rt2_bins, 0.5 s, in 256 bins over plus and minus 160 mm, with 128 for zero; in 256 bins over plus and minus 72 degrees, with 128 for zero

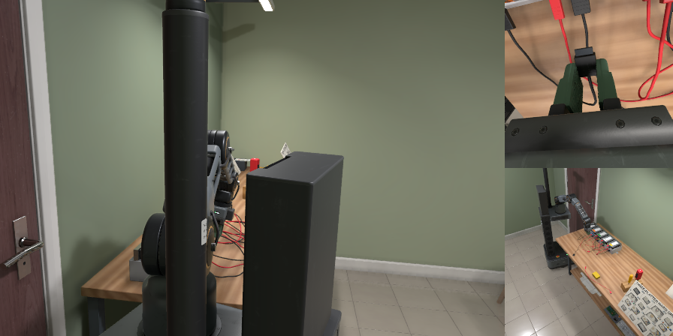R 276 -547 112, 16 5 -99, 25 -97 -1, 20. Base. Camera -312 562 598, 38 -90 -20, -92 -39 3

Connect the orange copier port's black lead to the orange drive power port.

0 149 135 120 128 128 129 255 128 128 128
